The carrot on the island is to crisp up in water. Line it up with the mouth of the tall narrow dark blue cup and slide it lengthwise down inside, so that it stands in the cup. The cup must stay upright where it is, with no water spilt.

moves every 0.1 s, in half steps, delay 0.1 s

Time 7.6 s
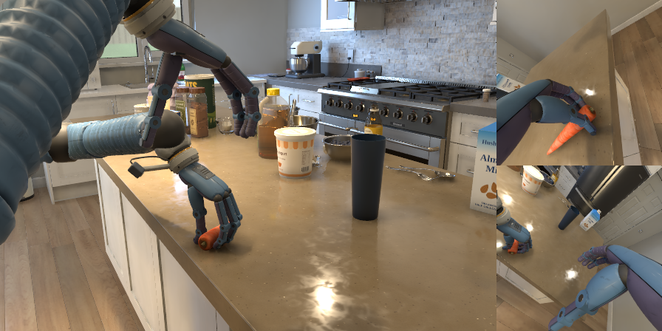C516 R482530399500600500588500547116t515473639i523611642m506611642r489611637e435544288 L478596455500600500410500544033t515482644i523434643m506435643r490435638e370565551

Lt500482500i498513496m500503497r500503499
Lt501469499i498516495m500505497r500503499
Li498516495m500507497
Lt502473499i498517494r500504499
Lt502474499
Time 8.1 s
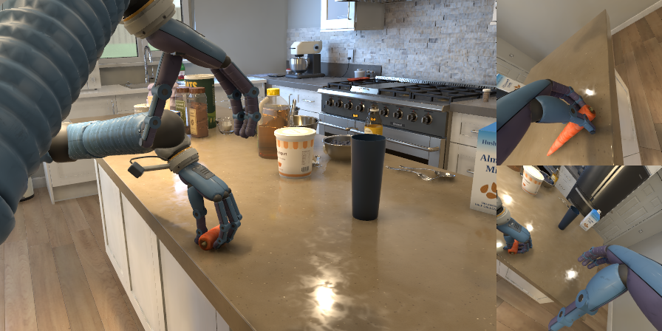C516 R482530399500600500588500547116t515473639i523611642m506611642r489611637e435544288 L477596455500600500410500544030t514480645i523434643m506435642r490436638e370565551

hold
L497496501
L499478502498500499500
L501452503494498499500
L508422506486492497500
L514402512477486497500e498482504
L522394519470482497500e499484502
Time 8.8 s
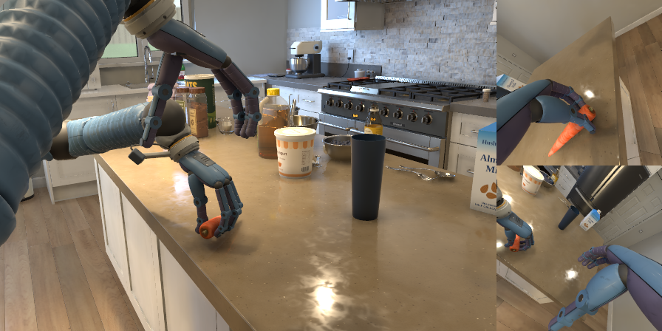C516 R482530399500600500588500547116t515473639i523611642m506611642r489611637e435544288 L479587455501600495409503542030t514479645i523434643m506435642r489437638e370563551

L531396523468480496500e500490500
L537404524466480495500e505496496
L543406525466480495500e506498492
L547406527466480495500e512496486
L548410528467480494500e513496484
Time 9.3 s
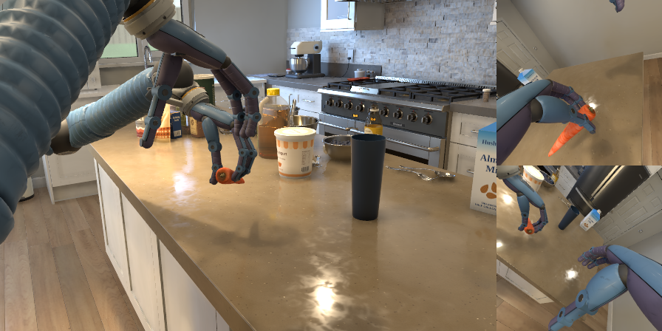C516 R482530399500600500588500547116t515473639i523611642m506611642r489611637e435544288 L488561459507594467404515523030t514479645i523434643m506435642r489437638e370559552

L553416528467480494500e514496483
L556418530466480495500
L560422532466480495500
L562426533467478494500
L563432534467478494500
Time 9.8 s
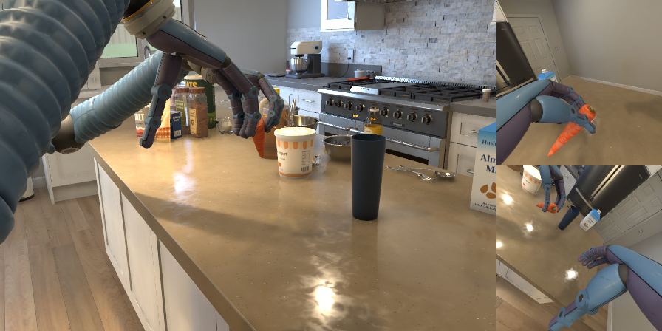C516 R482530399500600500588500547116t515473639i523611642m506611642r489611637e435544288 L504539465518579442402521499030t514479645i523434643m506435642r489437638e373557548

L566436533466480495500
L569440532466480495500e530488457
L572446534467478494500e530484457
L571452536469478495500
L572460534468478496500
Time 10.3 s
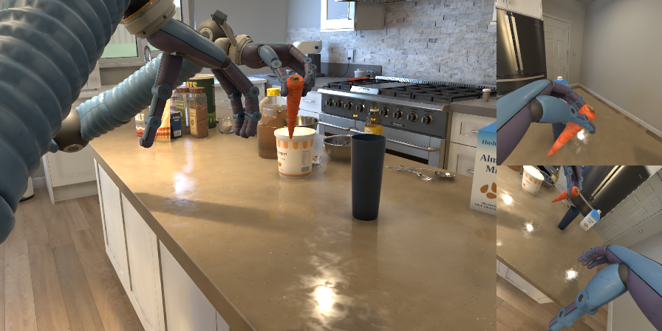C516 R482530399500600500588500547116t515473639i523611642m506611642r489611637e435544288 L524522473533558425405521475030t514479645i523434643m506435642r489437638e379554539

L574464535466478495500
L575472534467478494500
L576482532467478494500e533476434
L577488530466480495500e530456432
L572494532468480496500e530446428
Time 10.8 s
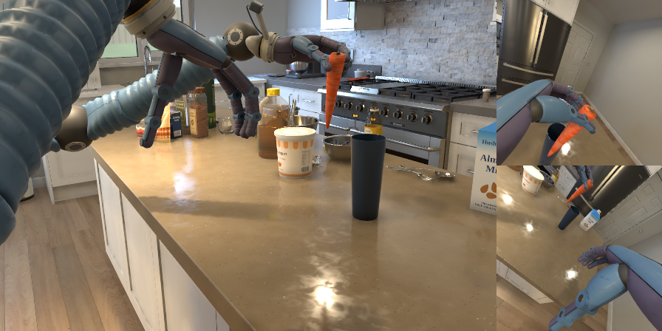C516 R482530399500600500588500547116t515473639i523611642m506611642r489611637e435544288 L546513481549533419413512453030t514479645i523434643m506435642r489437638e387549525

L567500531471478496500e533450413
L553500524476482494500e530456407
L536508517481486497500e529460409
L517502511
hold
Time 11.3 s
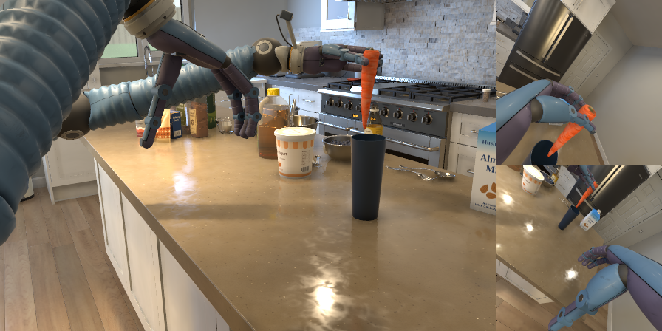C516 R482530399500600500588500547116t515473639i523611642m506611642r489611637e435544288 L564513488561511421421501439030t514479645i523434643m506435642r489437638e393538508

hold
L488496501500498500500
hold
L488496498
hold
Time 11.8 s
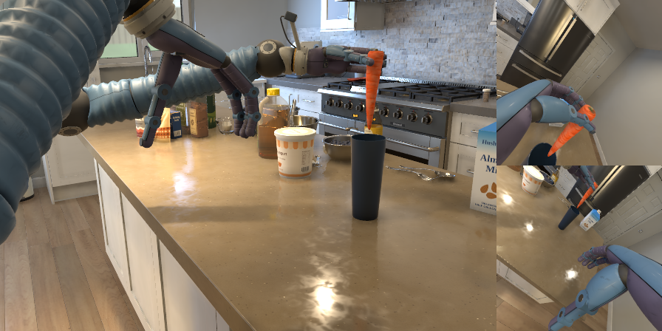C516 R482530399500600500588500547116t515473639i523611642m506611642r489611637e435544288 L566513489562510422422500437030t514479645i523434643m506435642r489437638e394535504

hold
L485514499502500496500
L484536496e495538527
L483554498503500495500e494542536
L484558496503500495500e490536531
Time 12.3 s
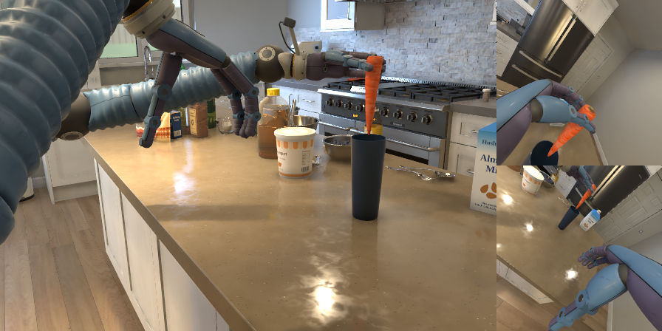C516 R482530399500600500588500547116t515473639i523611642m506611642r489611637e435544288 L565517488563510423422502437030t514479645i523434643m506435642r489437638e393540509

L486560497502500496500e495532518
L488562496e500530504
R496496500 L489558499e504532497
L491552500e505530491
L490540501e505524491
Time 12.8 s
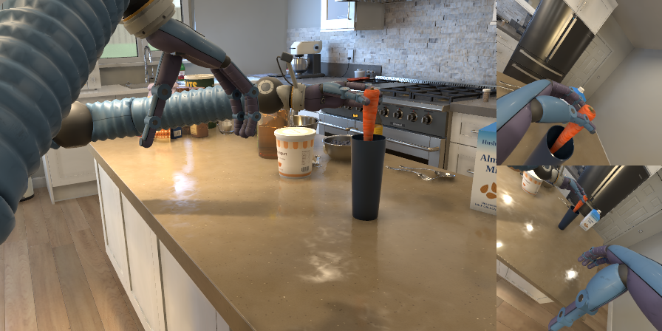C516 R482530399500600500588500547116t515473639i523611642m506611642r489611637e435544288 L564535487563510423422505437030t514479645i523434643m506435642r489437638e390547517

L491532500e505522487
L491526500
L492518498
L492508498
hold
